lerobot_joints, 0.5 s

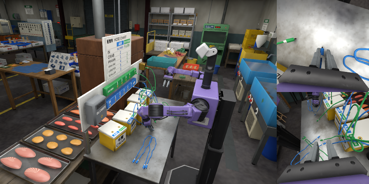R joints 112 95 70 99 107 101 -114, 426 -386 228, 7 76 -64, 100 -9 1, 28. L joints 103 37 50 103 -39 -64 74, 409 110 24, -31 -29 -91, -25 94 -21, 19. Torso joints 794. Base. Camera 104 1255 929, 32 -84 -43, -93 -37 3
{"right_j1.pos": 111.6, "right_j2.pos": 95.1, "right_j3.pos": 70.2, "right_j4.pos": 98.6, "right_j5.pos": 106.5, "right_j6.pos": 101.4, "right_j7.pos": -114.4, "right_grip.pos": 29, "left_j1.pos": 102.5, "left_j2.pos": 37.1, "left_j3.pos": 50.5, "left_j4.pos": 103.0, "left_j5.pos": -38.8, "left_j6.pos": -63.9, "left_j7.pos": 74.1, "left_grip.pos": 20, "t1.pos": 794.4, "forward.pos": 0.0, "left.pos": 0.0, "turn_left.pos": 0.0}

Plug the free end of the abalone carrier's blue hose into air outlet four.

{"right_j1.pos": 111.6, "right_j2.pos": 95.2, "right_j3.pos": 70.2, "right_j4.pos": 98.7, "right_j5.pos": 106.5, "right_j6.pos": 101.3, "right_j7.pos": -114.4, "right_grip.pos": 29, "left_j1.pos": 105.8, "left_j2.pos": 29.7, "left_j3.pos": 46.9, "left_j4.pos": 100.3, "left_j5.pos": -35.1, "left_j6.pos": -69.2, "left_j7.pos": 87.6, "left_grip.pos": 20, "t1.pos": 794.9, "forward.pos": 0.1, "left.pos": 0.0, "turn_left.pos": 0.0}
